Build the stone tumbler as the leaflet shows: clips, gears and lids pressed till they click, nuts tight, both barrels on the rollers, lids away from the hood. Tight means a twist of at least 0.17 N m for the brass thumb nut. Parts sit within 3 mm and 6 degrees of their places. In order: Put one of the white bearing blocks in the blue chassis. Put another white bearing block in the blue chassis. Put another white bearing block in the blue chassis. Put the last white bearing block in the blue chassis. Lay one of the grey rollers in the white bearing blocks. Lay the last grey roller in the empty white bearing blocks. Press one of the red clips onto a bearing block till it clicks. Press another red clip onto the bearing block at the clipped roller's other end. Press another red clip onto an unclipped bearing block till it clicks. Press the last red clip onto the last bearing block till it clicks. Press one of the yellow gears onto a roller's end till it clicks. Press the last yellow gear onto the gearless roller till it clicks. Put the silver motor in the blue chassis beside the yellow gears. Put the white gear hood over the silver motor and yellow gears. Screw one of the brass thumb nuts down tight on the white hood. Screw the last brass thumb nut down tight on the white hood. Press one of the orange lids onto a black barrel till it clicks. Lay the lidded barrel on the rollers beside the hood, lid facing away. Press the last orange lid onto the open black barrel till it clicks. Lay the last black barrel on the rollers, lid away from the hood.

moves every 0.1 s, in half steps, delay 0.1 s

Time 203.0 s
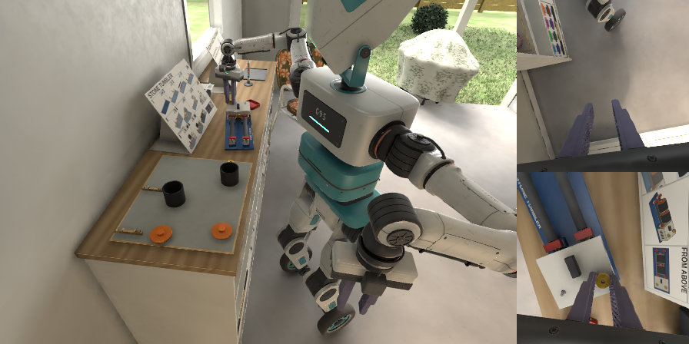C540 R467668583500600500419500559023e541589576 L548647318500600500599500483032e620602318

R500500503500602500500
R500500503500602500500
R500500503500602500500e498494499
R500500503500600500500
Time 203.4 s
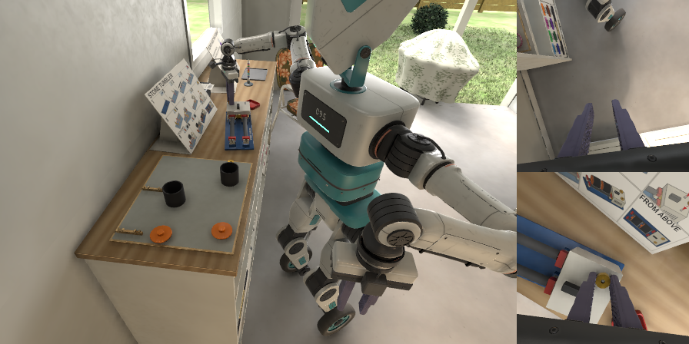C540 R467668583500600500483500599023e541587576 L548647317500600500599500483032e620602318

R500498503500600500500
R500498503500602500500
R500498503500602500500e500490497
R500498503501602498500
